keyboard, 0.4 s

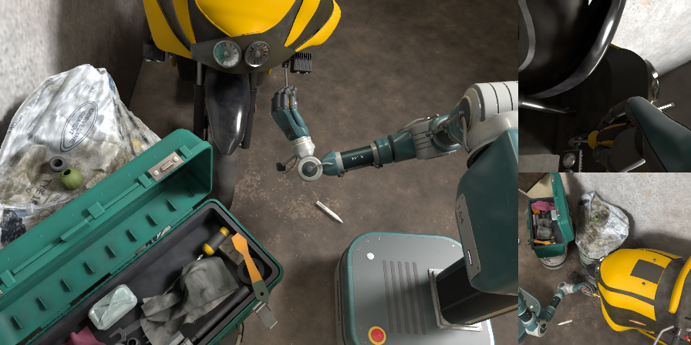R 80 832 737, 15 -7 99, -74 -67 7, 18, tips 14 28 124, 22 63 125, 4 59 124, -12 58 122, -28 60 110. Camera 1361, 0 86 50, 100 0 0

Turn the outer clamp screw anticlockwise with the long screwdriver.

> d1 w5 l3 x15
